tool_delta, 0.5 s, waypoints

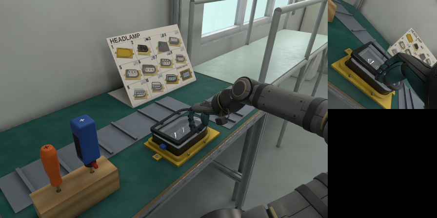R 101 431 611, -14 99 9, -71 -16 68, 6, tips 13 29 104, 18 46 106, 4 47 105. Base. Camera 507, 0 51 86, 100 -1 0

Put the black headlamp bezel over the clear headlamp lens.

R499497509503503501494t502515494i499487495m500495498
